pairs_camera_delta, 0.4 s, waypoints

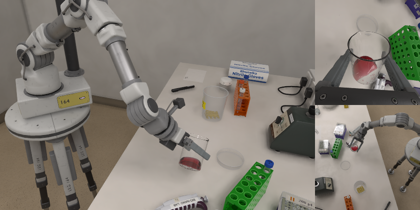R 118 141 754, 64 52 57, 56 19 -80, 69. Camera 1514, 2 -85 -52

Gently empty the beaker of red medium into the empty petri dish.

position x=+89 y=+14 z=+18 rotation rx=-14.4 ry=+0.0 rz=+6.5 grip=-10
